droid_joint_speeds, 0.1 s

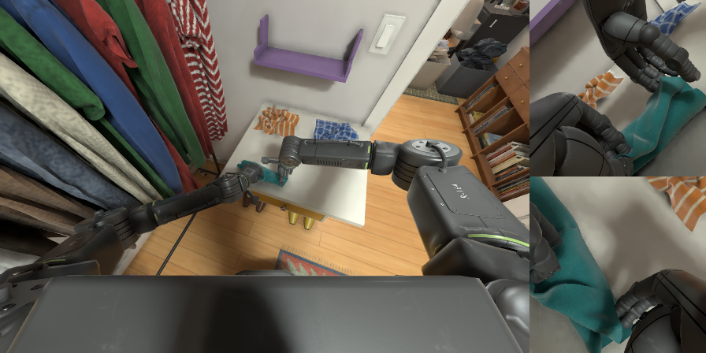R joints 70 28 -99 94 54 -69 82, 491 -48 869, -35 4 -94, 93 -10 -35, 42, tips 13 12 105, 18 67 105, 3 66 105, -10 66 102, -23 69 92. L joints 35 34 -72 106 -1 -47 56, 494 43 863, 28 -15 -95, -84 45 -31, 0, tips 13 -37 103, 17 -48 105, 3 -46 104, -11 -43 102, -23 -45 92. Torso joints 798. Base. Head 0 57. Camera 124 27 1457, 54 -1 -84, 0 -100 2

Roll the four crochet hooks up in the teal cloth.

[0.02, -0.02, 0.00, 0.06, -0.11, -0.04, 0.11, 0.48, 0.000, 0.000, 0.000, 0.000, 0.000, 0.000, 0.000, 0.000, 0.000, 0.000, 0.000, 0.000, 0.000, 0.000, 0.000, 0.00, 0.00, 0.00, 0.00, 0.00, 0.00, 0.00, 1.00, 0.000, 0.000, 0.000, 0.000, 0.000, 0.000, 0.000, 0.000, 0.000, 0.000, 0.000, 0.000, 0.000, 0.000, 0.000, 0.000, 0.000, 0.000, 0.00, 0.00, 0.00]
